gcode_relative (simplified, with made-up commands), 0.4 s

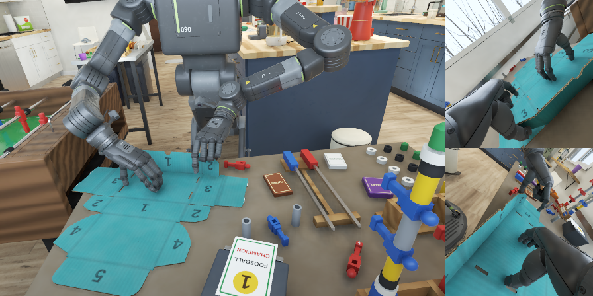R 482 -114 17, 2 1 -100, 4 100 1, 82, tips 15 -2 124, 21 94 125, 4 96 125, -12 95 122, -28 96 107. L 451 62 55, 33 -12 -94, -88 33 -35, 49, tips 14 -2 123, 15 -90 124, 6 -43 74, -10 -40 66, -22 -39 60. Base. Camera 1056 201 450, -87 -12 -48, -11 99 -5

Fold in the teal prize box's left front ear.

T1 G91 G1 X0.8 Y-0.5 Z-0.5 A0.0 B0.0 C0.0 S78.6
T1 M100 (thumb) -0.1 1.0 -0.1
T1 M100 (middle) 1.0 -0.8 -0.8
T2 G91 G1 X13.2 Y-46.4 Z-2.0 A2.8 B8.1 C3.8 S46.1
T2 M100 (thumb) -1.0 -1.3 0.8
